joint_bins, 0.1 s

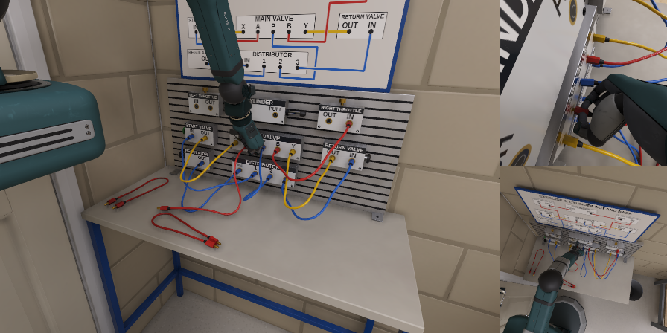R joints 1 59 93 2 109, 686 14 170, 52 56 -65, 0 -76 -65, 1, tips 16 35 106, 18 58 111, 7 45 63. Torso joints 787. Camera -59 -391 466, 81 43 -39, 47 -88 2

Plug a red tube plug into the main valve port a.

128 128 128 128 128 0 128 128 128 128 128 128 128 128 128 128
